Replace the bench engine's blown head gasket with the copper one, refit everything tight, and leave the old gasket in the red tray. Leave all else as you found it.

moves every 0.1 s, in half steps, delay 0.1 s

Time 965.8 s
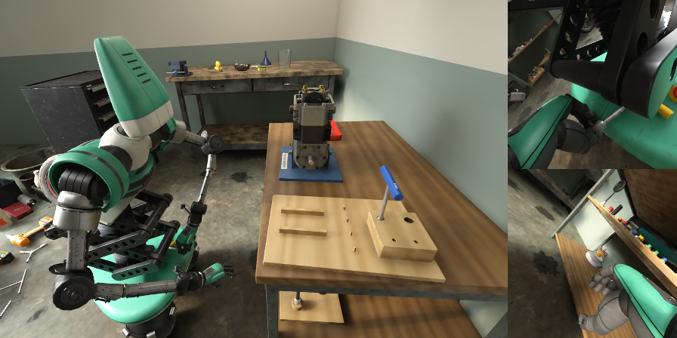C531 R456738413536592514565464567047t515515625i521578625m504578625r487578621l470592608e365654353 L404732451495600502559502581012t519463625i522434628m502438622r491459557l479459552e441631532

R527508489462496463500e508510515
R526502498462492459500e511510515
R525494508466486455500e517508514
R524488518467480449500e525508512
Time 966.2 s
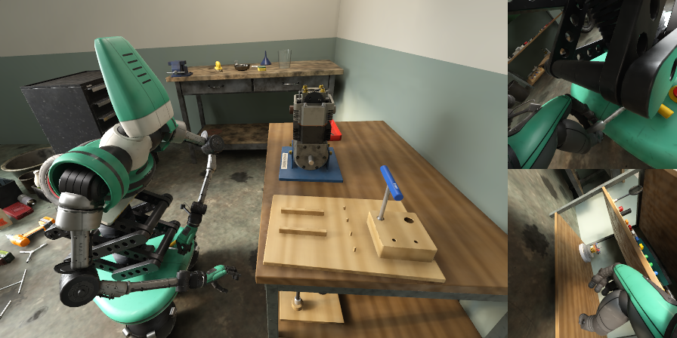C531 R464739409561579490554469578047t515515625i521578625m504578625r487578621l470592608e367657357 L404732451495600502559502581012t519463625i522434628m502438622r491459557l479459552e441631532

R515482533470470441500e535508507
R502476544474460434500e544506502
R483474550480448434500e552502495
R460476546488440439500
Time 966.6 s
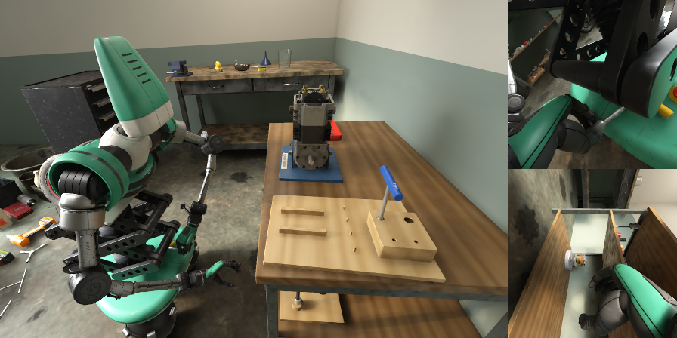C531 R467734416589545494522469593047t515515625i521578625m504578625r487578621l470592608e375658358 L404732452495600502559502581011t519463625i522434628m502438622r491459557l479459552e441631532

R439484536493436446500
R426490523498432454500
R414494506500430462500
R406500487501428472500e551486489
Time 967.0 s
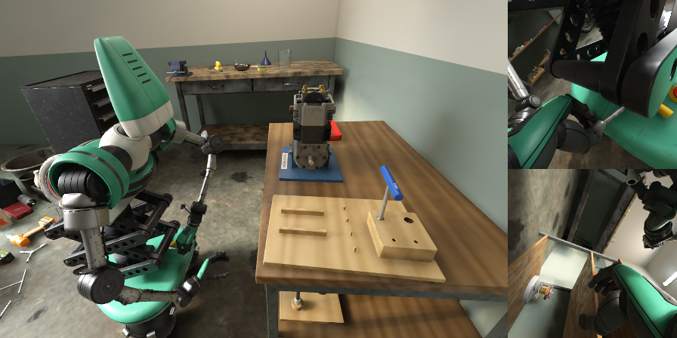C531 R457729424595514528476474593047t515515625i521578625m504578625r487578621l470592608e383657356 L404732451495600502559502581011t519463625i522434628m502438622r491459557l479459552e441631532

R403502469500430482500e549484487
R405502453499432488500e543484488
R410502440499436494500e537486490
R419502431498440500500
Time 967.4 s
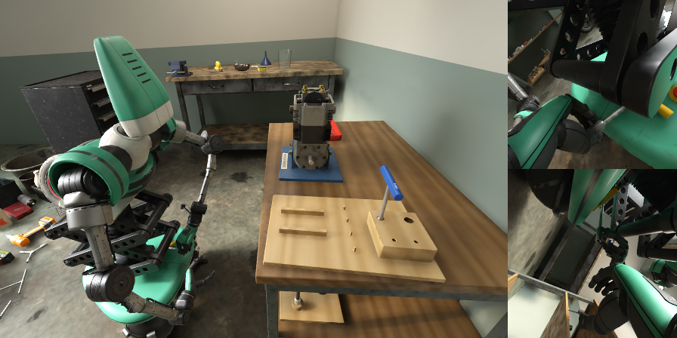C531 R434729420568500574428481566047t515515625i521578625m504578625r487578621l470592608e393653353 L404732451495600502559502581011t519463625i522434628m502438622r491459557l479459552e441631531

R431498426498446504500
R441494427497454506500
R451492432497462508500
R464492439497468508500
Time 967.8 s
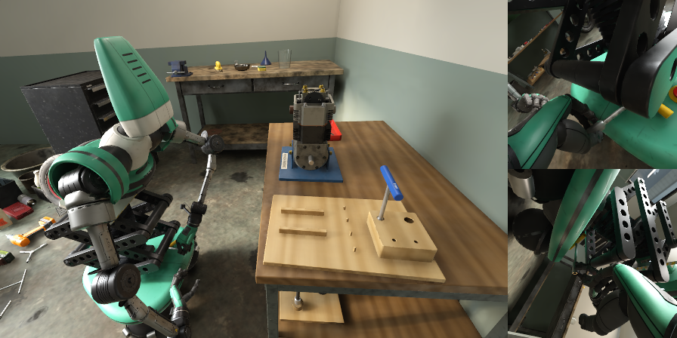C531 R420729408541502591411480540047t515515625i521578625m504578625r487578621l470592608e397652352 L404732451495600502559502581011t519463625i522434628m502438622r491459557l479459552e441631532

R473492450497474508500
R482492464497482506500
R490494477498490502500
R497496488500496500500
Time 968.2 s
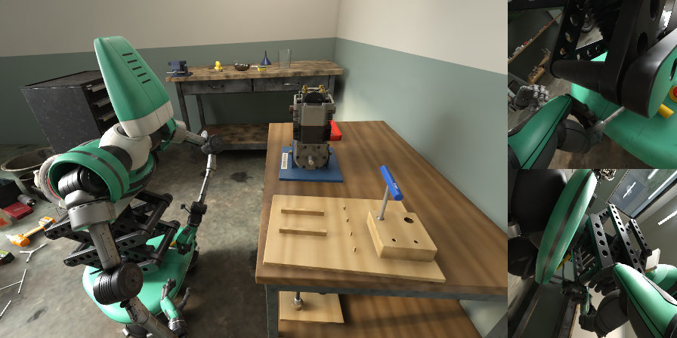C531 R413728398523507597406475523047t515515625i521578625m504578625r487578621l470592608e400650351 L404732451495600502559502581011t519463625i522434628m502438622r491459557l479459552e441631532

hold
hold
R500500502500500500500
hold
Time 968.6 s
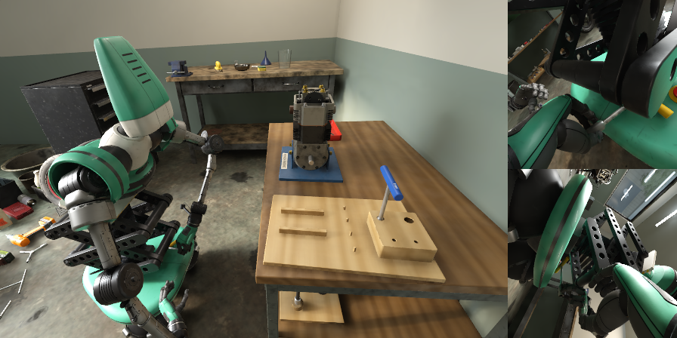C531 R413728396521507598406475522047t515515625i521578625m504578625r487578621l470592608e400650351 L404732451495600502559502581011t519463625i522434628m502438622r491459557l479459552e441631532

L500498498500502500500
L503496494500508498500e502502496
L507494489498514496500e500504496
L511492487496516496500e499504494
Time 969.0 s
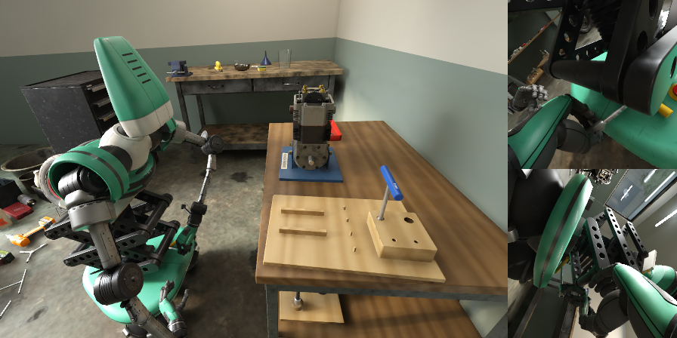C531 R413728396521507598406475522047t515515625i521578625m504578625r487578621l470592608e400650351 L405731451496600501561501579011t519463625i522434628m502438622r491459557l479459552e441631531

L511490487495518494500
L511490485495518494500
L509490485495520494500
L511490487495518492500
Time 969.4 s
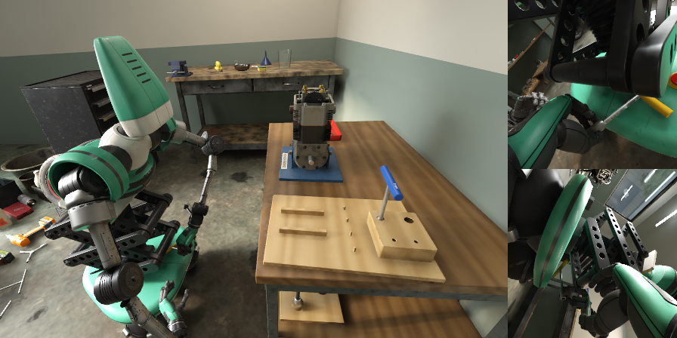C531 R413728396521507598406475522047t515515625i521578625m504578625r487578621l470592608e400650351 L407730447501600498572501570011t519463625i522434628m502438622r491459557l479459552e442631528

L509490487493518493500
L509490487493516493500
L509488487493516491500
L509486489491516491500
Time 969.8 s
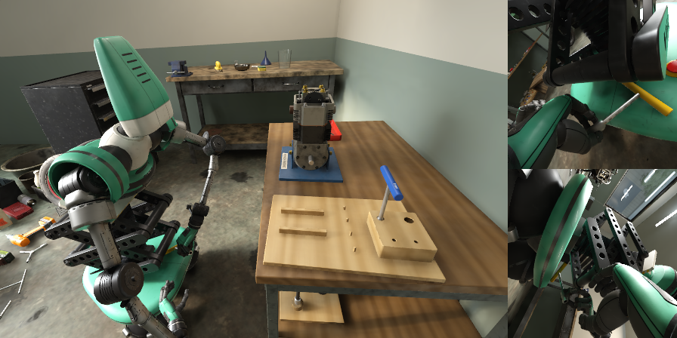C531 R413728396521507598406475522047t515515625i521578625m504578625r487578621l470592608e400650351 L409728445505600493579500562011t520462625i522434628m502438622r491459557l479459552e444630527

L507486489489516491500
L509486489489514491500
L507486489489512489500
L507486489489512489500
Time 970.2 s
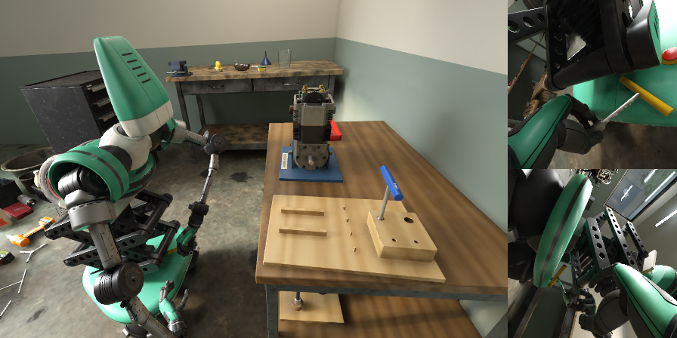C531 R413728396521507598406475522047t515515625i521578625m504578625r487578621l470592608e400650351 L411725442512598484585498553011t520462625i522434628m502438622r491459557l479459552e445629526

L505486491489512489500
L507486491489512489500
L507486491487512489500
L507484489487512489500
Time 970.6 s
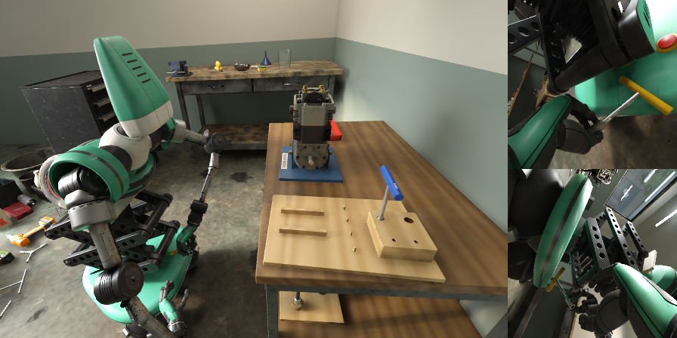C531 R413728396521507598406475522047t515515625i521578625m504578625r487578621l470592608e400650351 L413723440517595476588496546011t520462625i522434628m502438622r491459557l479459552e445628527

L505486491489512491500
hold
hold
hold
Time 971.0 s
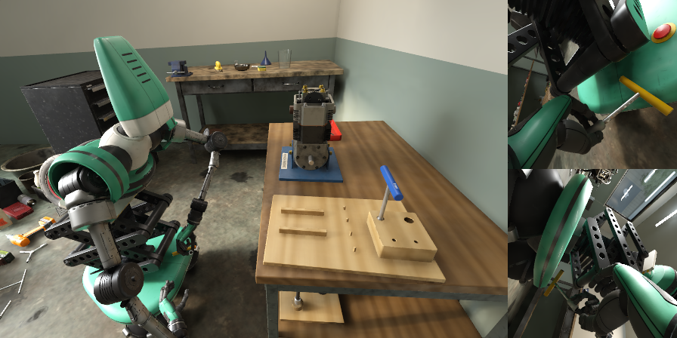C531 R413728396521507598406475522047t515515625i521578625m504578625r487578621l470592608e400650351 L414721439521593469591494541011t520462625i522434628m502438622r491459557l479459552e446626528

R499500512500498500500 L500496500496500496500
R499500526500496500500 L502490502489500493500
R499502536500496500500 L502486502485502489500
R500502540500496500500 L502486502483502490500
R500502542500494500500 L502486502483502490500
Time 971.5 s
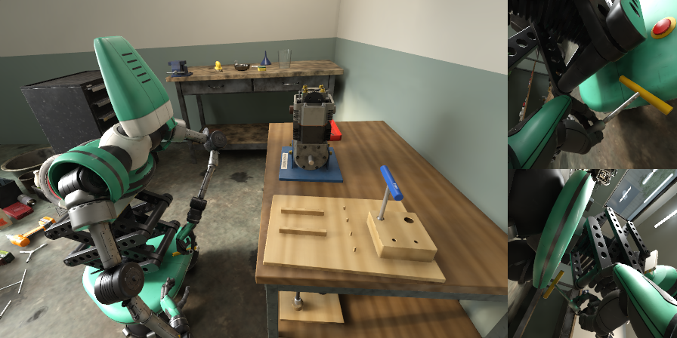C531 R413728400519507598405475520047t515515625i521578625m504578625r487578621l470592608e400650352 L414719439524590463591492541011t520462625i522434628m502438622r491459557l479459552e444626531

R500502542502494500500 L502486502483502488500
R498502542502494500500 L502486502483502488500
R498502542500494500500e513502513 L500486502485502487500
R498502542e513502511 L502486502483502490500
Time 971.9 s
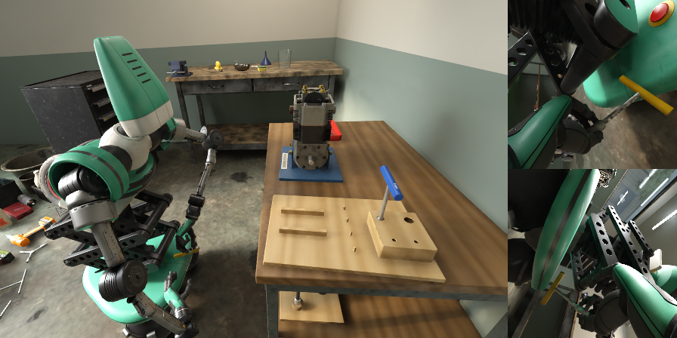C531 R412728409515506599405475516047t515515625i521578625m504578625r487578621l470592608e401651355 L415717438531582452591490541011t520462625i522434628m502438622r491459557l479459552e440626537

R500502540500496500500e511504513 L500486502483504490500
R498502542500494500500 L504486502483502490500
R500502542500494500500 L502486502483502488500
R500502542500494500500 L502486502483502488500
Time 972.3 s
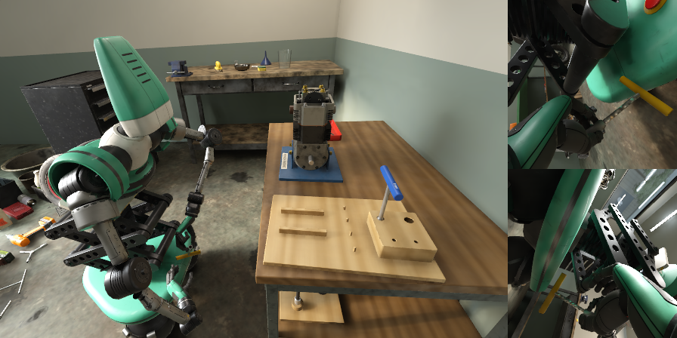C531 R412729417511506599404475513047t515515625i521578625m504578625r487578621l470592608e404652357 L416714438536573442590488541011t520462625i522434628m502438622r491459557l479459552e437626542

R500502542500494500500 L500486500483502488500
R500502540 L502486500485502489500
R499502536500496500500 L502488502485502491500
R498502522 L502492502491502493500
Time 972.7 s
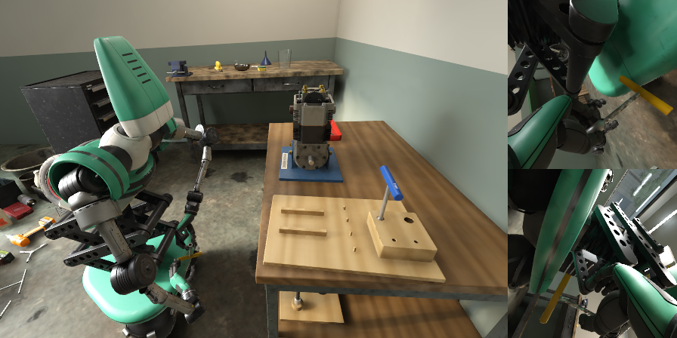C531 R412729426508506600404475509047t515515625i521578625m504578625r487578621l470592608e405653361 L417711438541563434590485542011t520462625i522434628m502438622r491459557l479459552e433627546

hold
R500500500500500500500 L500498500500500500500
hold
hold
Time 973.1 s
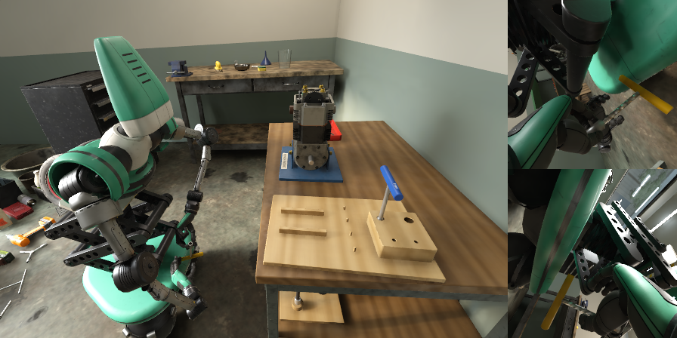C531 R412730429506506600404475508047t515515625i521578625m504578625r487578621l470592608e406654363 L417710438542559431589484542011t520462625i522434628m502438622r491459557l479459552e432626547

hold
Rt500509499i500491500m500491500r500491500l500499500
Rl497485504
Rt500508500l498481504
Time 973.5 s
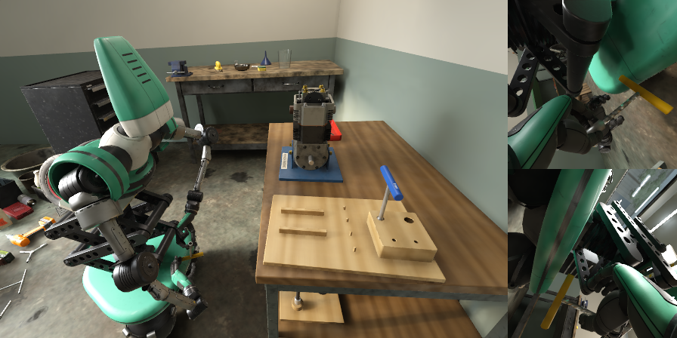C531 R412730429506506600404475508043t515517625i521576625m504575625r487576621l470591609e406654363 L417710438542559431590485542011t520462625i522434628m502438622r491459557l479459552e432626547

Rl500481503
Rl505483500
Rl506483499
Rl506484497
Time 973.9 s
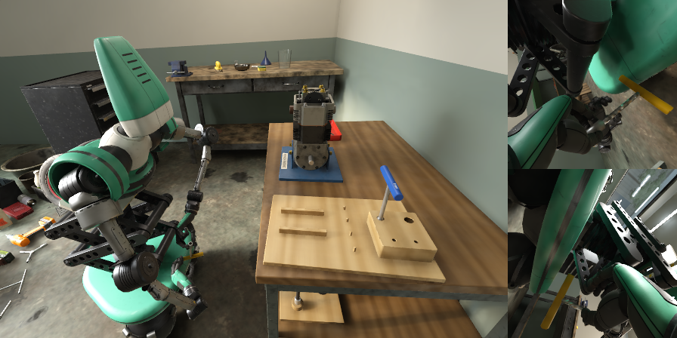C531 R412730429506506600404475508028t515525625i521569625m504569625r487570621l470565612e406654363 L417710438542559431590485542011t520462625i522434628m502438622r491459557l479459552e432626547

Rl506484496
Rl506485494
Rl506485493
Rl505490494
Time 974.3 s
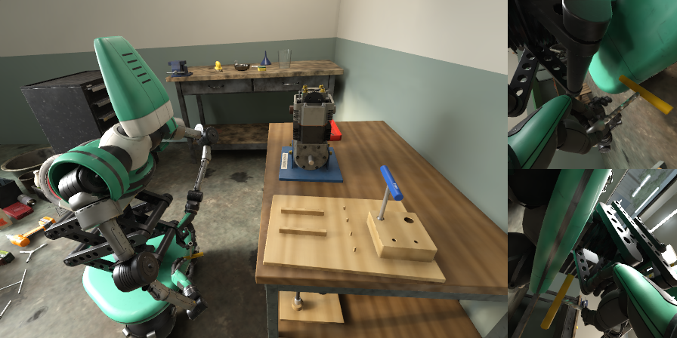C531 R412730429506506600404475508028t515525625i521569625m504569625r487570621l478544607e406654363 L417710438542559431590485542011t520462625i522434628m502438622r491459557l479459552e432626547

Rl504494495
Rl503497496
R501500506l502497496
R502502518l501497496
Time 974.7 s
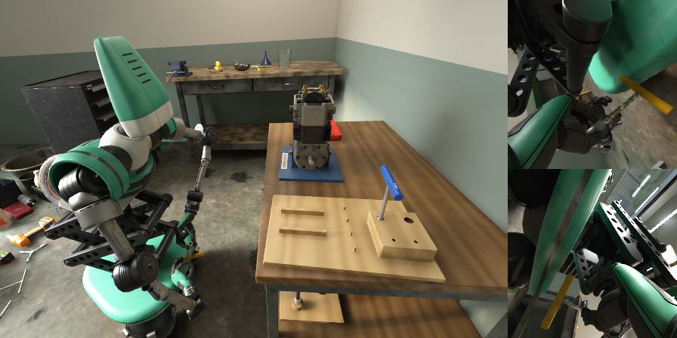C531 R412730429506506600404475508028t515526625i521569625m504569625r487570621l483535600e406654363 L417710438542559431590485542011t520462625i522434628m502438622r491459557l479459552e432626547

R503504530l501497496
R501506536498500502500l500497496
R503508536l500498496
R503506536l500498496
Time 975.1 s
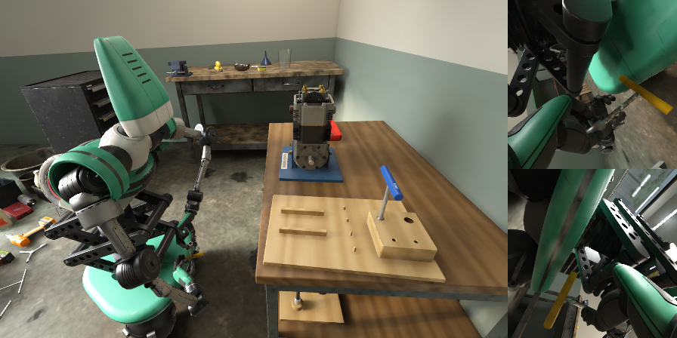C531 R412730434506506600404474508028t515526625i521569625m504569625r487569621l484531595e406655367 L417710438542559431590485542011t520462625i522434628m502438622r491459557l479459552e432626547

R503504534l500498496
R501502530l501498495
R503502528l501499495
R502502524l500499495
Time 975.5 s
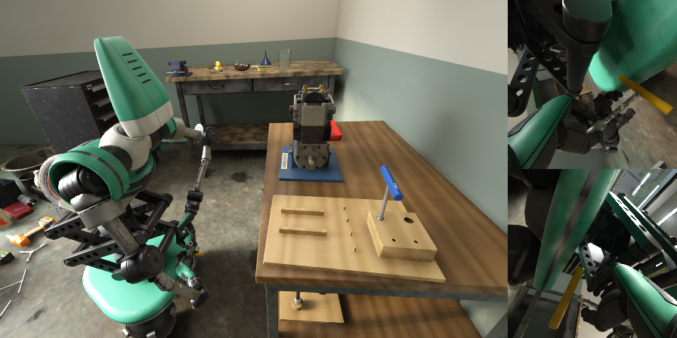C531 R413732441506506600404474508028t515526625i521569625m504569625r487569621l485528588e406657373 L417710438542559431590485542011t520462625i522434628m502438622r491459557l479459552e432626547

R502500520l500499495
R501500510l500499495
Rl500500495
R500500500l500500495
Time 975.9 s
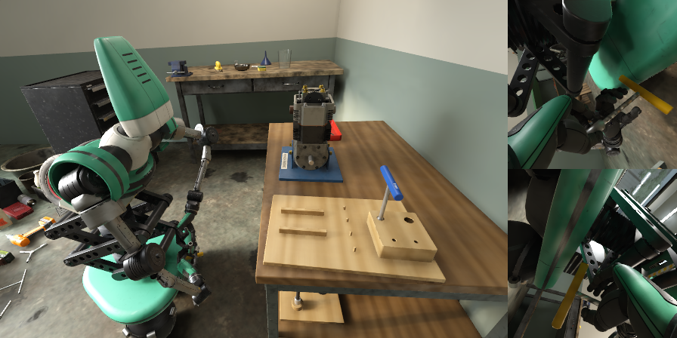C531 R413732444506507600404474508028t515526625i521569625m504569625r487569621l485527582e407657375 L417710438542559431590485542011t520462625i522434628m502438622r491459557l479459552e432626547

Rl500500495
Rt500511500i500493500m500492500r500493500l500500495
Rt503525495i500482494m500485496r500490501l500500495
Ri499481493m500485495r500490500l500501495
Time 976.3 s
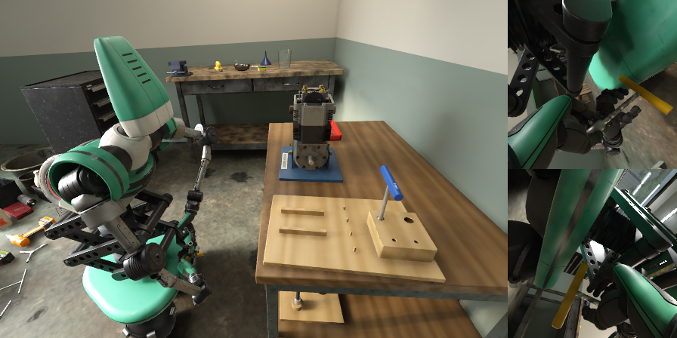C531 R413732444506507600404474508009t515536624i521560624m504561624r487564622l484527574e407657375 L417710438542559431590485542011t520462625i522434628m502438622r491459557l479459552e432626547

Rt502516496i499482492m500486494r500493500l499501496
Rt503524491i499483491m501485493l499501496
Rt503525490i498483491m501485492r500498500l499501496
Ri497483491m500485491l499502496
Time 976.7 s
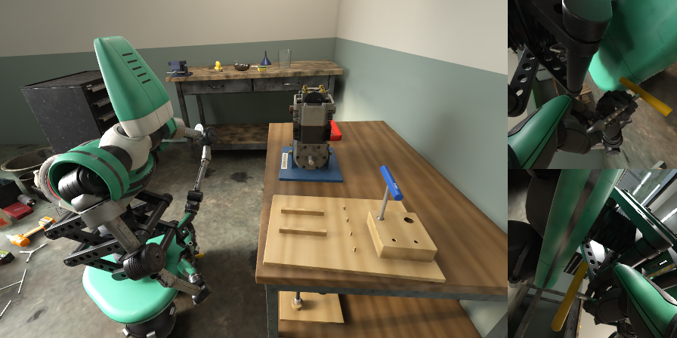C531 R413732444506507600404474508000t516538625i521554621m506552621r487557622l483529568e407657375 L417710438542559431589485542011t520462625i522434628m502438622r491459557l479459552e432626547

Rm499484489l499502496
Rm500492495l499502496
Rt503521491m500501501l499502496
Rm500503502l499502496
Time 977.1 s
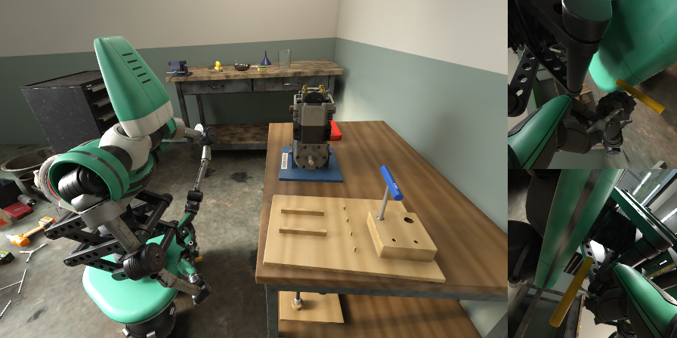C531 R413732444506507600404474508000t517543623i522550619m505542616r487556622l482531563e407657375 L417710438542559431589485542011t521462625i521433628m503440621r491459557l479459552e432626547

Rm500503502l499502496
Rl499503496
Rl499503497
Rt499486500i499510504m499515507r500511500l499503497
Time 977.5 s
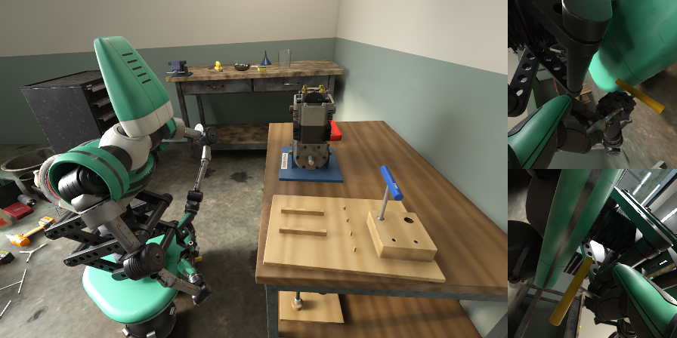C531 R413732444506507600404474508000t517543623i522550620m505545618r487556622l481534558e407657375 L417710438542559431589485542011t522462625i521433628m503440621r491459557l479459552e432626547

Rt499474501i499515505m499515506l499503497
Rt499472501i499515505m500515505r500509500
Rt499478500i500509502m500511502
Rt499489500
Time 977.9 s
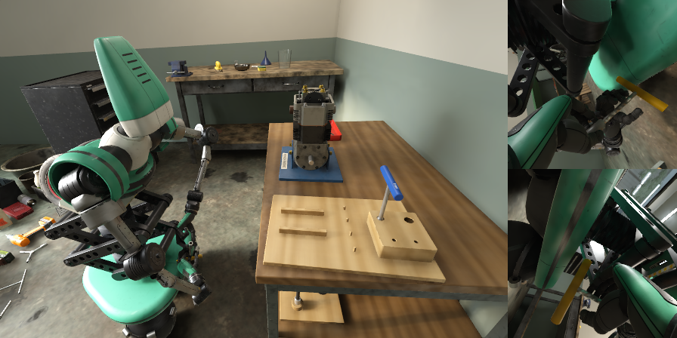C531 R413732444506507600404474508034t516516624i521566625m504564625r487568622l479538554e407657375 L417710438542559431590485542011t521462625i521433628m503439621r491459557l479459552e432626547

hold
hold
hold
hold
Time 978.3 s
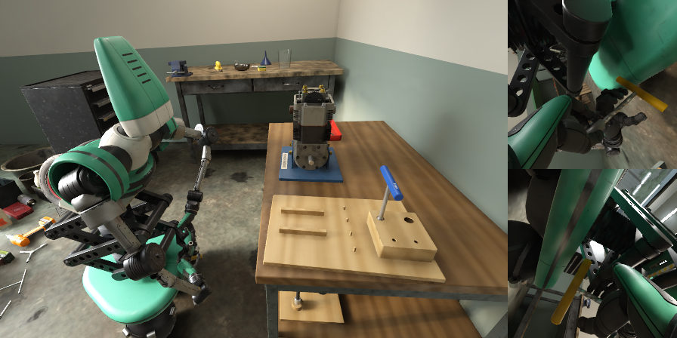C531 R413732444506507600404474508042t515511624i521567625m504568625r487568622l479538554e407657375 L417710438542559431590485542011t521462625i521433628m503439621r491459557l479459552e432626547

hold
hold
R499500488
R498500476
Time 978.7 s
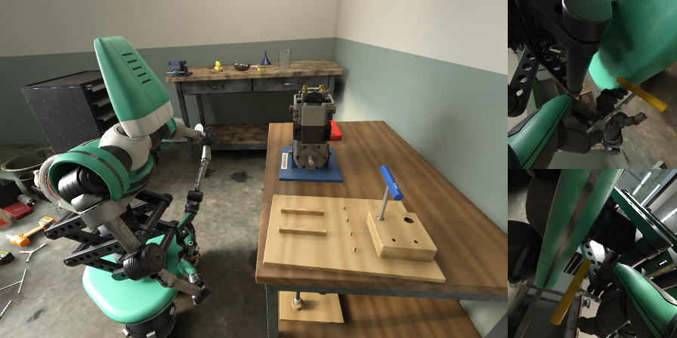C531 R413732444506506600404474508042t515511624i521567625m504568625r487568622l479538554e407657374 L417710438542559431590485542011t521462625i521433628m503439621r491459557l479459552e432626547

R497500468
R497498472
R498498482
hold
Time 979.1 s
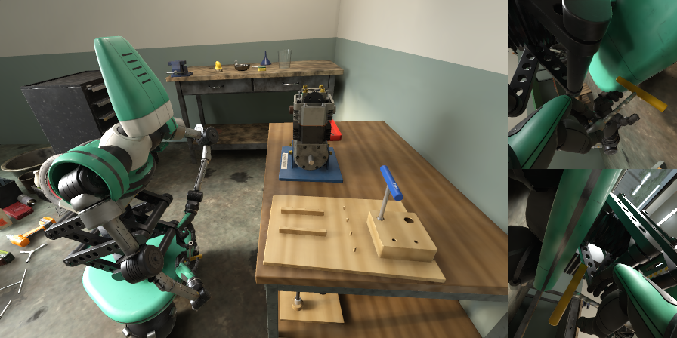C531 R413732438506507600404474508042t515511624i521567625m504568625r487568622l479538554e406657371 L417710438542559431590485542011t521462625i521433628m503439621r491459557l479459552e432626547

hold
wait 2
Rl501498506
Rl500500509
Rl500501509
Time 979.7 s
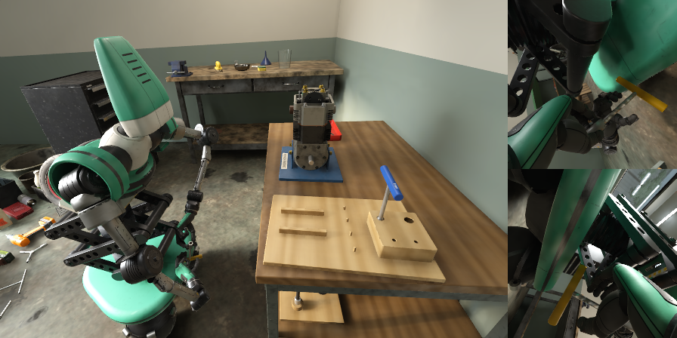C531 R413732438506506600404474508042t515511624i521567625m504568625r487568622l480536558e406657371 L417710438542559431590485542011t521462625i521433628m503439621r491459557l479459552e432626547

Rl498501510
Rl498502510
Rl499503510
Rl499505510
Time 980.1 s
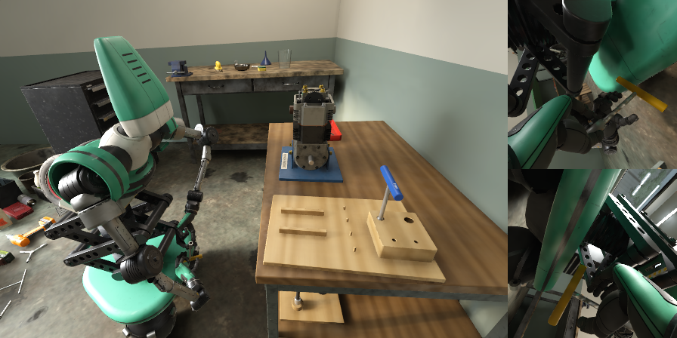C531 R413732438506506600404474508041t515511624i521567625m504568625r487568622l478538571e406657371 L417710438542559431590485542011t521462625i521433628m503439621r491459557l479459552e432626547

Rl499506509
Rl499507509
Rl499505507
Rl500503506
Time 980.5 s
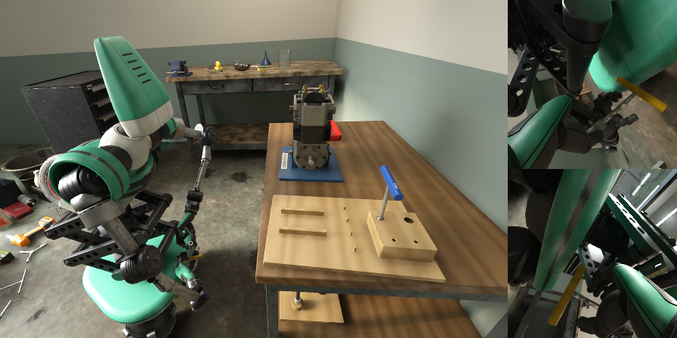C531 R413732438506506600404474508041t515511624i521567625m504568625r487568622l477547585e406657371 L417710438542559431590485542011t521462625i521433628m503439621r491459557l479459552e432626547

Rl500502505
Rl500502505
Rl500502505
Rl500502504
Rl500502504
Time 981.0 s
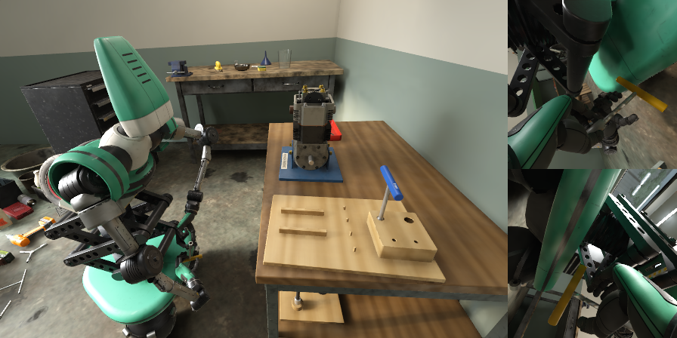C531 R413732438506506600404474508041t515511624i521567625m504568625r487568622l477550593e406657371 L417710438542559431590485542011t521462625i521433628m503439621r491459557l479459552e432626547

Rl499502504
Rl499502504
Rl499503504
R501500506l500503504
R502502516l500503504
R504502524l499503504
